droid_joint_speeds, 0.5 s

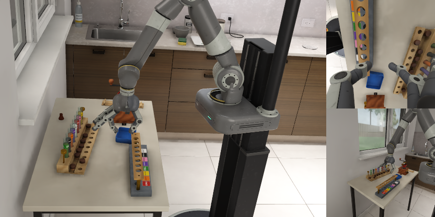R joints 19 26 6 127 -14 29 -2, 476 -99 161, 4 -1 -100, 97 -23 4, 44, tips 0 -35 176, 30 124 157, 0 32 178, -30 124 158. Torso joints 872. Base. Camera 887 1380 1059, -33 -83 -45, -94 33 9

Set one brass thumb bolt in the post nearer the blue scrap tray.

[0.37, 0.21, -0.01, -0.49, -0.03, 0.34, -0.53, 0.83, 0.000, 0.009, 0.000, 0.000, 0.001, 0.001, 0.000, -0.013, -0.002, 0.000, 0.000, 0.002, 0.000, 0.000, 0.000, 0.000]
